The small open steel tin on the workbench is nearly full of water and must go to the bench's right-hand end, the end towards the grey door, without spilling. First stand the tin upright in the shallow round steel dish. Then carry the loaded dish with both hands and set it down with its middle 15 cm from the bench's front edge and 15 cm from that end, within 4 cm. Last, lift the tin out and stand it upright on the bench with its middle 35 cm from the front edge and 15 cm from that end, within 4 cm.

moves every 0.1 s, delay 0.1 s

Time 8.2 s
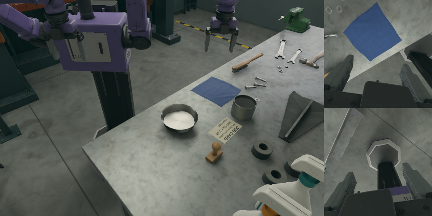C541 R419588423500600500400500506094e341543451 L563599457500600500400500506094e480532459

hold
L498502497
L494505491500499500500
L488512481500497500500
L482518470500495500500
L476524460500494500500e480511482
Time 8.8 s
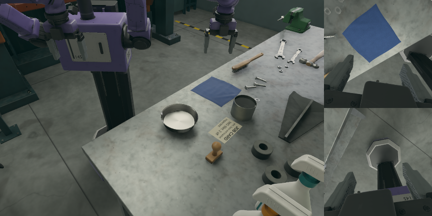C541 R420588423500600500400500506094e341543451 L562600455500600500400500505094e478532458

L472528453500493500500e477513479
L469530449500492500500e476515478
L468532448500492500500e477516480
L468533447500492500500e478517481
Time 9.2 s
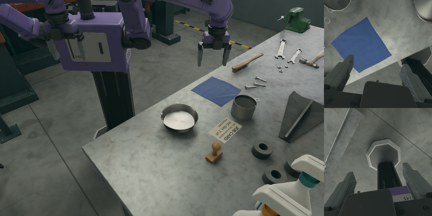C541 R419588423500600500400500506094e341543451 L553609441500600500400500497094e471536452

L468533447499492500500e480518482
L467532446499492501500e481518483
L467532446499492501500e484516486
L468531448499493501500e491510492
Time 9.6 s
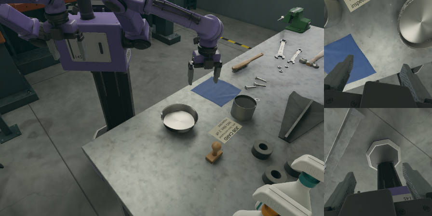C541 R419588423500600500400500506094e341543451 L543619424501600501401501488094e464542445

L471529452499493500500e499503497
L476524460499494500500e505498501
L482518469499495500500e508495503
L488511480e508495503
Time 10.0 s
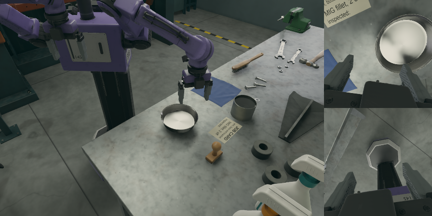C541 R419588423500600500400500506094e341543451 L533629408500600501402500480094e462544443

L493505489
hold
hold
hold
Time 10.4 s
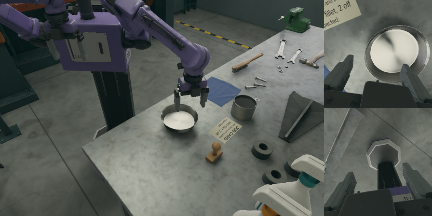C541 R419588423500600500400500506094e341543451 L529632403500600500403500478094e464543444

L501500500
L501501499500502500500
L502502497500504500500
L502504495500508500500
L502508493500510500500
